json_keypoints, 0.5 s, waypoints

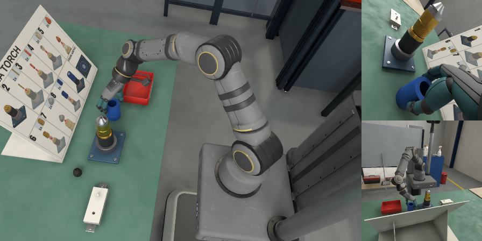R 497 -200 52, 0 0 -100, 70 72 0, 46, tips 13 11 105, 18 69 105, 4 69 105. Base. Camera 304 345 815, -5 -57 -82, -99 -9 12
{"arm": {"points": [497.1, -200.5, 172.2, 474.2, -223.7, 52.1, 519.9, -176.6, 52.2], "thumb": [13.2, 10.7, 104.5], "index": [18.1, 68.9, 105.3], "middle": [3.6, 69.1, 105.2]}, "base": [0.0, 0.0, 0.000]}

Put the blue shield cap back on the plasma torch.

{"arm": {"points": [496.7, -196.1, 206.1, 480.1, -215.3, 86.1, 513.0, -176.2, 86.2], "thumb": [14.1, 29.8, 101.4], "index": [17.3, 55.8, 103.5], "middle": [3.7, 61.4, 103.5]}, "base": [0.0, -0.2, 0.000]}
